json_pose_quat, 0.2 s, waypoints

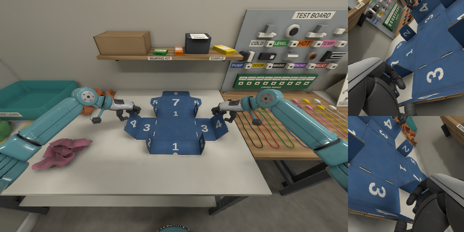R 604 -239 864, 19 4 -98, 51 85 14, 19, tips 17 23 105, 17 70 108, 6 43 74. L 612 220 864, 19 -5 -98, -48 86 -14, 18, tips 17 -24 104, 17 -70 107, 6 -44 75. Base. Head 0 44. Camera 180 0 1288, 72 0 -69, 0 -100 0
{"right": {"position": [0.604, -0.239, 0.864], "rotation": [0.084, 0.271, 0.958, 0.047], "gripper": 0.019, "thumb": [0.017, 0.023, 0.105], "index": [0.017, 0.070, 0.108], "middle": [0.006, 0.043, 0.074]}, "left": {"position": [0.612, 0.220, 0.864], "rotation": [0.084, -0.257, 0.962, -0.051], "gripper": 0.018, "thumb": [0.017, -0.024, 0.104], "index": [0.017, -0.070, 0.107], "middle": [0.006, -0.044, 0.075]}, "base": [0.000, 0.000, 0.000], "head": [0.001, 0.768]}

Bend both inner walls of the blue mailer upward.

{"right": {"position": [0.605, -0.214, 0.865], "rotation": [0.085, 0.272, 0.957, 0.050], "gripper": 0.014, "thumb": [0.019, 0.029, 0.105], "index": [0.017, 0.069, 0.108]}, "left": {"position": [0.612, 0.195, 0.866], "rotation": [0.085, -0.256, 0.962, -0.051], "gripper": 0.015, "thumb": [0.019, -0.027, 0.105], "index": [0.017, -0.069, 0.108]}, "head": [0.002, 0.768]}
